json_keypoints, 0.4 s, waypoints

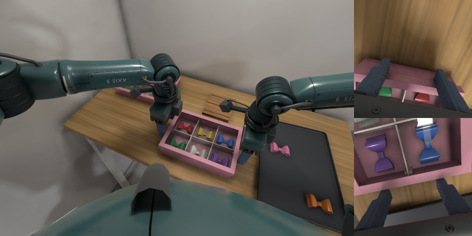R 335 -226 48, -1 -1 -100, 88 -47 0, 68. L 453 -13 43, 0 0 -100, 88 -48 0, 68. Base. Head -6 50. Camera 106 -8 489, 64 -7 -77, -10 -99 0
{"right": {"points": [336.2, -224.8, 167.8, 296.4, -205.3, 48.0, 374.0, -246.5, 47.7]}, "left": {"points": [452.5, -13.4, 163.2, 491.6, -34.1, 43.3, 414.6, 8.0, 43.1]}, "base": [0.0, 0.0, 0.000], "head": [-0.105, 0.873]}

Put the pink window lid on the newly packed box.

{"right": {"points": [336.8, -223.7, 159.8, 297.5, -203.7, 39.9, 375.2, -244.4, 39.8]}, "left": {"points": [450.9, -14.6, 154.2, 489.2, -36.1, 34.3, 412.6, 6.6, 34.2]}, "base": [-0.1, -0.1, 0.000]}
